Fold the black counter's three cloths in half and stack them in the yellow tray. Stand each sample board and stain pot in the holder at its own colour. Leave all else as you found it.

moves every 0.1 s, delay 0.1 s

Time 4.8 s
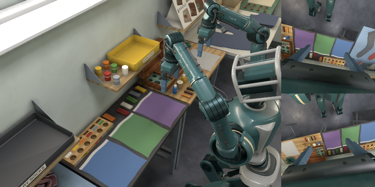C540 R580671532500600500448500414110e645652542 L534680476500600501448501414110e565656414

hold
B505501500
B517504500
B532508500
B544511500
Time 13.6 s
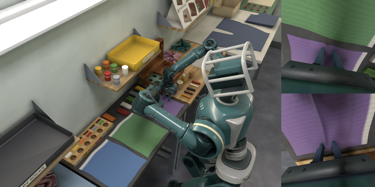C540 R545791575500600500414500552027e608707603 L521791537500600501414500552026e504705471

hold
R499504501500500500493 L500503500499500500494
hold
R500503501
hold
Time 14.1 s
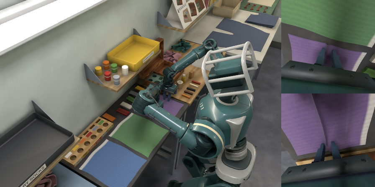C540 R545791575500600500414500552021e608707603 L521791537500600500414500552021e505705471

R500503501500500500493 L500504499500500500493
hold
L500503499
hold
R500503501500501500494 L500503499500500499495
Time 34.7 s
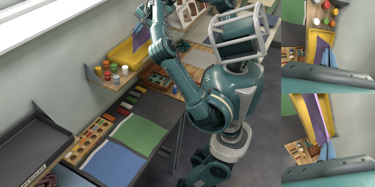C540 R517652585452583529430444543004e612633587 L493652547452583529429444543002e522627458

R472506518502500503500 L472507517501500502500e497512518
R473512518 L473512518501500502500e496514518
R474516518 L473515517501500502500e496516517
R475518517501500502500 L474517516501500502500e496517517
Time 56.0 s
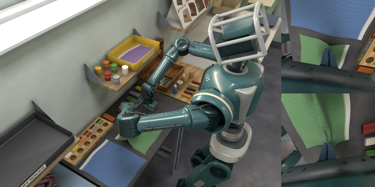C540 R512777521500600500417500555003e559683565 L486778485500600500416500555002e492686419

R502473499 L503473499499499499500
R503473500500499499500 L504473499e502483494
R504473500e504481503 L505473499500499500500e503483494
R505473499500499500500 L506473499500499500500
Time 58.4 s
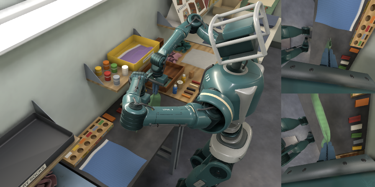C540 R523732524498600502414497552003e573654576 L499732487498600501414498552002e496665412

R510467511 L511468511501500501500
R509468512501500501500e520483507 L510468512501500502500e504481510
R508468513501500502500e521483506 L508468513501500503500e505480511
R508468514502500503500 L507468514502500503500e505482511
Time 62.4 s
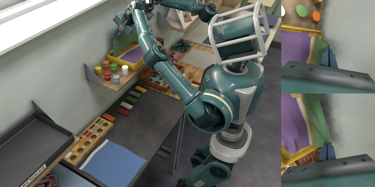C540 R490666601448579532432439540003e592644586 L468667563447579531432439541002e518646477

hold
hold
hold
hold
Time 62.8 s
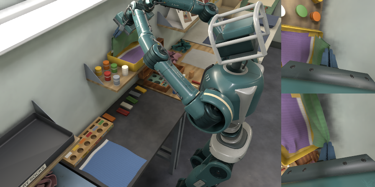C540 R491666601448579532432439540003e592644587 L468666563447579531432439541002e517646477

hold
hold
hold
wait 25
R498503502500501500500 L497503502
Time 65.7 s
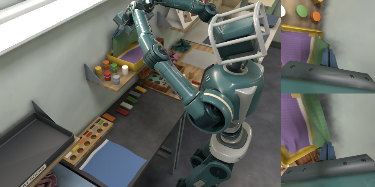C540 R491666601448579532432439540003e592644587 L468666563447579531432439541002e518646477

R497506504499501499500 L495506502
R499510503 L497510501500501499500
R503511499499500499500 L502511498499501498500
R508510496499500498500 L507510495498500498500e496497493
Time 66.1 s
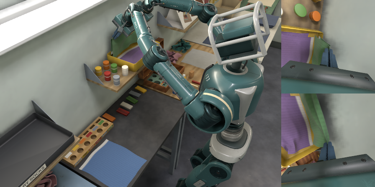C540 R490670602449580531432440542003e591645587 L467670563449580532432440541002e517647477

R512509494498500497500 L511509493498500497500e496495491
R513508492497500496500 L512508492498500496500
R512508492497501496500 L512508492498500496500
R511509493497501496500 L512509492497500496500
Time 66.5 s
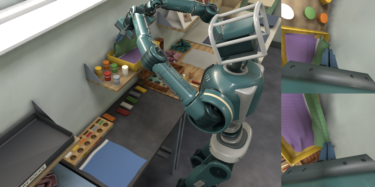C540 R495673599453583529429445543003e594646589 L471673561452583529429444543002e515646474

R511510493497500495500 L511510493497500495500
R511511494497500495500 L510511494497500495500
R510512494497500495500 L510512494497500495500
R510513494497500495500 L510512494497500495500
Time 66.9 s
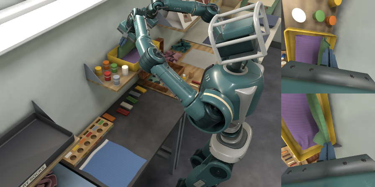C540 R500678596458587525426451546003e596646590 L476678558458587526426451545002e513646472

R510513494497500495500 L510512494497500495500
R509513494497500495500 L509513494496500495500
R509513494496500494500 L509513494496500494500
R509513494496500494500e500500500 L509513494496500494500
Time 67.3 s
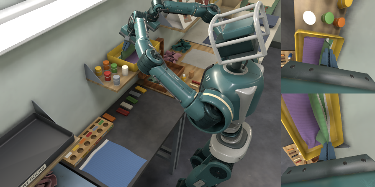C540 R504684593465591521422459548003e596648591 L480684555465591521422459548002e511647470

R509512494496500494500 L509513494496500494500
R509512494496500494500 L510513494496500494500e499502499
R509513494496500494500 L509513494496500494500
R509513495497500494500 L509513495496500494500
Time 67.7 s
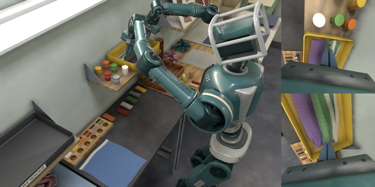C540 R508689591474595516419469550003e596648592 L484689553473595516419469549002e510649470

R509513495496500494500 L509513495496500494500
R509513494496500494500 L509512494496500494500
R509513494496500494500 L509513494497500494500
R509513494496500494500 L509513494497500494500
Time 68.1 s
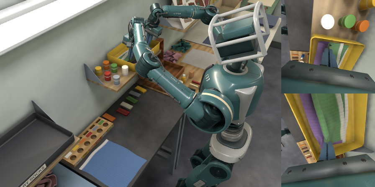C540 R512695588482598511417479551003e596650593 L488695550482598511417479551002e509651471

R509512495496500494500 L508512494496500494500
R507510496497500495500 L507510496497500495500
R505507497498500496500 L505507497498500496500
L502503498
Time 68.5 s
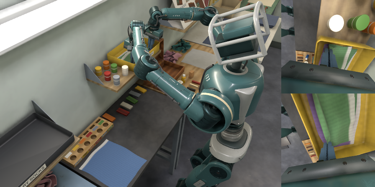C540 R515700586490599506415489552003e595652593 L492700548490599506415488552002e508654471

hold
R500500500
hold
R500500500500500500516 L500500500500500500516
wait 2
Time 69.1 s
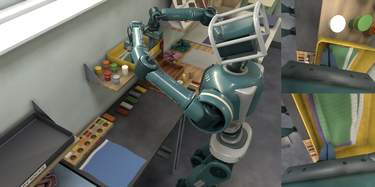C540 R516700586491599505415490552006e595653593 L492700548491599506415489552005e507655471

hold
hold
hold
R500494500 L501494500
R501487500 L502487500
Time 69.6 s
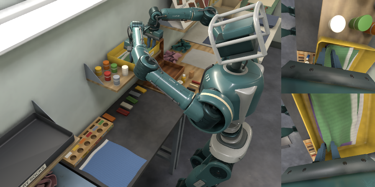C540 R516700586491599505415490552019e595653593 L492700548491599506415489552018e507655471

R502479499 L502479499499500501500
R502475499 L503474498e509487503
R502473499 L503472499e510486503
R502474498 L503473499e509488503
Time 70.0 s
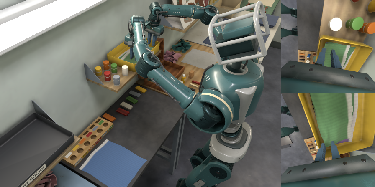C540 R516692586491599505415490552019e595650592 L493692548490599505415489552018e510651472

R502479498 L502479499e507492503
R502485499 L501486499e505495502
R501493500 L501493500e503497501
L500498500e501499500
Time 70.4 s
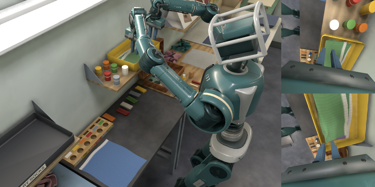C540 R517683585491599505415490552019e595646590 L494683547490599505415489552018e513647473

hold
hold
hold
B499503500
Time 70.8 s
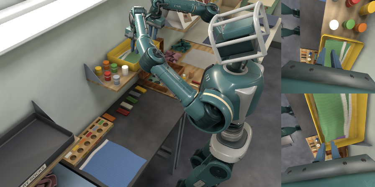C540 R517682585491599505415490552019e595646589 L494682547490599505415489552018e513647473

B499509500
B500516500
B501522500
B500527500
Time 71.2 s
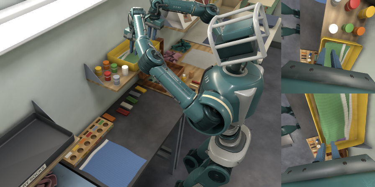C540 R515682581491599505415490552019e593646586 L492682543490599505415489552018e512647470

B500530501
B500533501
B500534500
B500534500
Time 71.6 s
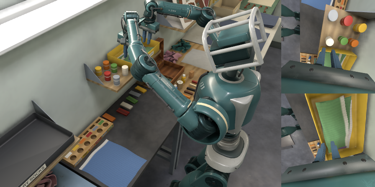C540 R508682570491599505415490552019e586646575 L484682531490599505415489552018e505647459

B500533500
R500500500500500501500 B500530500
B500527500
B500522501
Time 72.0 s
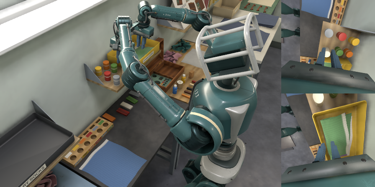C540 R500682557491599505415489552019e579646563 L477682519490599505415489552018e497647446

B500517501
R501500501 B500510500
hold
hold
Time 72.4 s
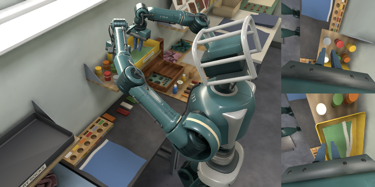C540 R497682552491599506415489552019e575646557 L473682513490599505415489552018e493647440

hold
hold
hold
hold
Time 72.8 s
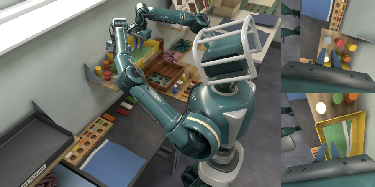C540 R497682552490599505415489552019e575646557 L474682514490599505415489552018e493647440

hold
R506499490500500500503 L506499490500500500503
R513498479500500499505 L513498479500500499505
R519496468499500498500 L519496468499500498500
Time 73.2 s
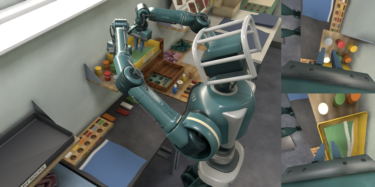C540 R499682550491599505415489552024e576646557 L476682511490599505415489552023e492646438

R522497461498500498504 L523496461499500498504e486490461
R521498460499500498500 L521498459499500498500e488491459
R519499460499500498503 L518499460499500498503e490495462
R513499462499500498500 L513499462499500497500e492498466
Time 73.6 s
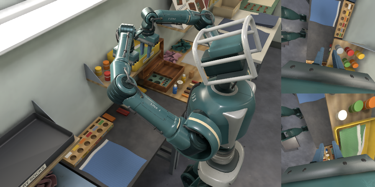C540 R508681533493600504415492552031e580643557 L485681495493600504415492552030e486643421

R508501465498500498504 L509500464498500497504
R504505466 L505505466
R501510466499500498504 L501510466499500498504
R499517466e486496490 L498517465
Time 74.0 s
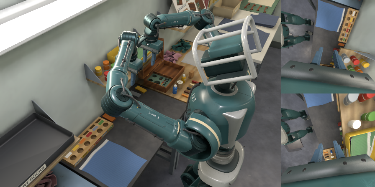C540 R512682518496600503415495552038e579640555 L488682479495600503415495552038e483643406

R497523465499500499503e485498490 L497523465499500498503
R496529466499500499500e482502490 L496529465
R495533468499500499504e479505490 L495533466499500499504
R494536469499500499500e477508489 L493536467499500499500
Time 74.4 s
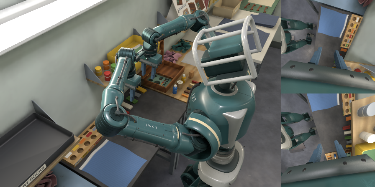C540 R511693503498600502415497552045e572640550 L487693464498600502415497552045e480649391

R493537469499499499504e475510488 L492537468498500499504
R491537472499499499500e475511487 L491537471
R490537475499500499500e476512487 L490536474499500499500
R489536478e476514486 L489536477
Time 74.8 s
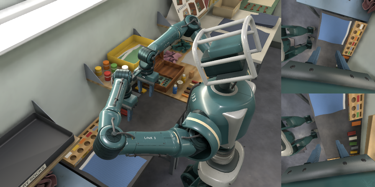C540 R508709490500600501414499552050e561643544 L483709451499600500414499552049e479659377

R488534480e478514486 L488535479500500499500
R487535481e478516485 L488535480
R487537481e478518484 L488536481
R487538482e479519483 L487538482
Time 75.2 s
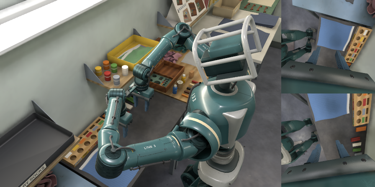C540 R502725481500600500415500552050e550650537 L478725441500600500415500552049e480668367

R487539483e480521483 L487539483
R488540484e482522483 L488539484
R488540485 L489540484
R488540486 L489540485
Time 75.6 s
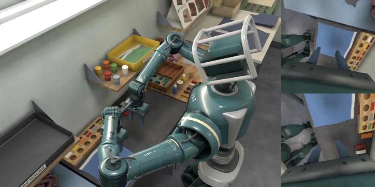C540 R497742473500600500415500552050e542659530 L473742434500600500415500552049e482675360

R488540487 L488539487
R489539488 L489538489e500510500
R489538490 L489538490e498509503
R488537493 L488537494e496509506
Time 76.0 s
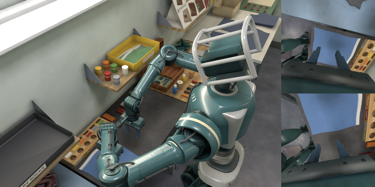C540 R492760468501600500415500552050e535671522 L468760428500600500414500552049e483681358

R485536496e494534488 L485537497
R481536501e497539490 L479535502e496508505
R478534505e499540490 L476533506500500500500e490511520
R482527505e501534491 L479527507e489508522
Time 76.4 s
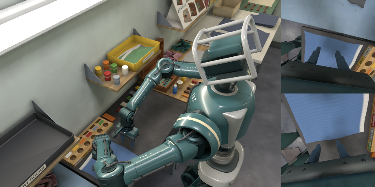C540 R485776467501600500415500552050e532686516 L460775427500600501414500552049e481686362

R488518504 L485519505
R493508502 L492508503
R498503500
hold
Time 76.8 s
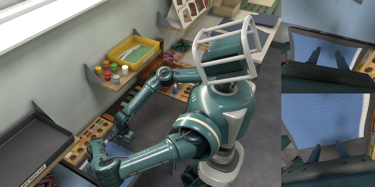C540 R480782468500600500415500552050e533696512 L455783429500600500414500552049e477689369

hold
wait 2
R499507501 L499507500
R498514501 L498514500
R498517500 L498517500
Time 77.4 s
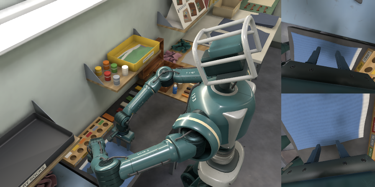C540 R480783468500600500415500552050e533697512 L454783429500600500414500552049e477689369

R498515501500499500500 L498515500
R500509500 L499509500
R500503500
hold
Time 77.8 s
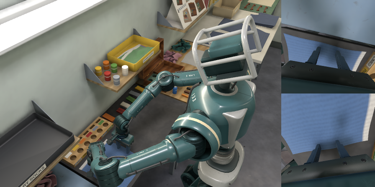C540 R479789468500600500414500552050e533701509 L454790429500600500414500552049e477692371

L500500500
hold
R500501500 L500501500
R500502500 L500503500
R500503500 L500504500
R500503500 L500503500
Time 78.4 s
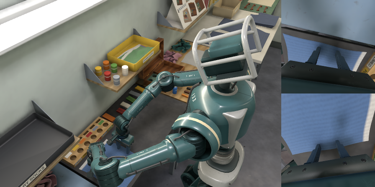C540 R479790468500600500414500551050e533702509 L454790429500600500414500552049e477692372

R500503500 L500503500
R500503500 L500503500
R500503500 L500503500
R500503500500500500491 L500504500500500500492
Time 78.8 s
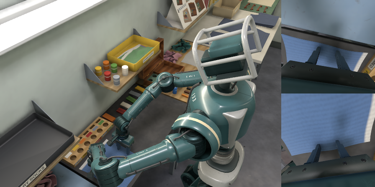C540 R479791468500600500414500551050e533703509 L454791429500600500414500552049e476693372

hold
R499503501
hold
R499504502500500500490 L500503499500501499490
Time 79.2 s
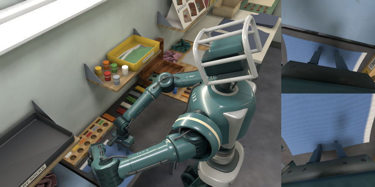C540 R480791468500600500414500551041e533703508 L454791430500600500414500552042e476693372

R499503502
R499503501 L500503499500500500500
L500503499500499500497
R499503501500501500490 L500504499500500500490
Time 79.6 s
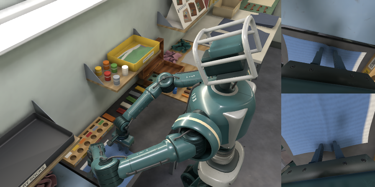C540 R479791468500600499414501551032e533703508 L454791430500600500415500552033e476693372

hold
R500503501 L500503499
hold
R500503501501500500490 L500503499500500499490
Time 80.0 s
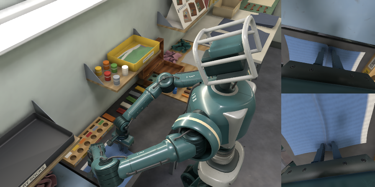C540 R479791468500600499415501552023e533703508 L454791430500600500415499552024e477693372

hold
hold
L500504499
R499503501500500500493 L500504499499500500493
hold
